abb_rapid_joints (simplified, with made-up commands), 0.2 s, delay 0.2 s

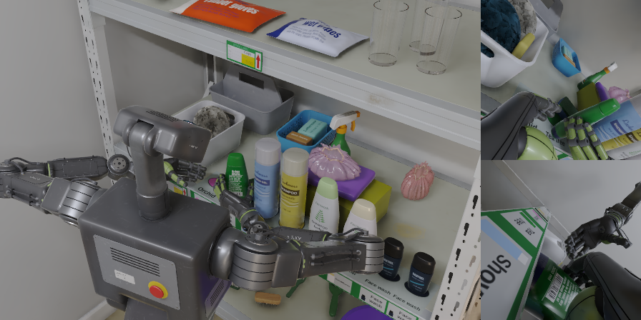R joints 65 39 -103 119 -61 -40 25, 473 25 76, 96 25 16, -24 97 -3, 70, tips 16 7 125, 21 93 128, 4 91 126, -12 90 122, -27 91 109. L joints 35 78 -52 125 125 -12 39, 413 142 110, -4 -99 -17, -98 0 22, 96, tips 15 9 124, 21 -102 125, 4 -102 125, -12 -103 122, -28 -102 103. Torso joints 450. Base. Camera -665 -522 1065, 74 35 -58, 42 -91 -1
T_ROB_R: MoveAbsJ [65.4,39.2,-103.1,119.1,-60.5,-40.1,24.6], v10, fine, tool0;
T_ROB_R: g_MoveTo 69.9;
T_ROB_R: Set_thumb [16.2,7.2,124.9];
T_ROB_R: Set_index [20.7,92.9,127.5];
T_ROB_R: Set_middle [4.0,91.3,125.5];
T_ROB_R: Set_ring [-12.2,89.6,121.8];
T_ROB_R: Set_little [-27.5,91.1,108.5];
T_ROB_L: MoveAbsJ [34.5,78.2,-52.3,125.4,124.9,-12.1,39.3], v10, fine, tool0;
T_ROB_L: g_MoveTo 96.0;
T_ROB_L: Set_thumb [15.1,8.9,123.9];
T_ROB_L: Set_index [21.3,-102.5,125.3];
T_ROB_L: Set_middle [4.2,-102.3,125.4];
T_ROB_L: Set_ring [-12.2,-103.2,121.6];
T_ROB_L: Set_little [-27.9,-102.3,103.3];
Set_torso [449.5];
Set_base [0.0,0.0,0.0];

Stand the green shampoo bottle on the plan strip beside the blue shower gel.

T_ROB_R: MoveAbsJ [65.5,39.3,-103.1,119.2,-60.3,-40.1,24.5], v10, fine, tool0;
T_ROB_R: g_MoveTo 96.0;
T_ROB_R: Set_thumb [14.9,-11.0,122.8];
T_ROB_R: Set_index [20.8,104.0,125.3];
T_ROB_R: Set_middle [4.0,100.8,125.7];
T_ROB_R: Set_ring [-12.2,100.6,121.8];
T_ROB_R: Set_little [-27.4,98.8,105.5];
T_ROB_L: MoveAbsJ [34.6,78.2,-52.4,125.4,124.8,-12.1,39.5], v10, fine, tool0;
T_ROB_L: Set_thumb [15.1,8.8,123.9];
T_ROB_L: Set_index [21.4,-102.3,125.4];
T_ROB_L: Set_middle [4.2,-102.1,125.5];
T_ROB_L: Set_little [-28.0,-102.3,103.3];
